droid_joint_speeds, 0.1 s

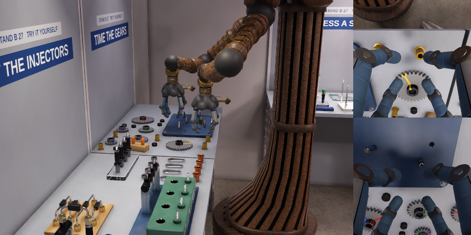R joints 28 45 -90 107 47 -103 28, 523 27 102, -1 -2 -100, 70 71 -2, 62, tips 0 -40 179, 41 0 178, 0 41 178, -41 0 179. L joints 77 74 -134 143 44 -79 33, 329 263 99, 0 0 -100, -72 70 -1, 61, tips 0 41 179, 40 0 179, 0 -40 179, -41 0 179. Torso joints 444. Base. Camera 162 2208 742, 15 -95 -29, -99 -15 0

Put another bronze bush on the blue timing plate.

[-0.80, 0.23, 0.30, -0.64, 0.18, 0.23, 0.15, 0.68, 0.000, 0.000, 0.000, 0.000, 0.000, 0.000, 0.000, 0.000, 0.000, 0.000, 0.000, 0.000, 0.19, 0.10, -0.02, 0.03, 0.03, 0.08, -0.18, 0.69, 0.000, 0.000, 0.000, 0.000, 0.000, 0.000, 0.000, 0.000, 0.000, 0.000, 0.000, 0.000, -0.009, 0.000, 0.000, 0.00]
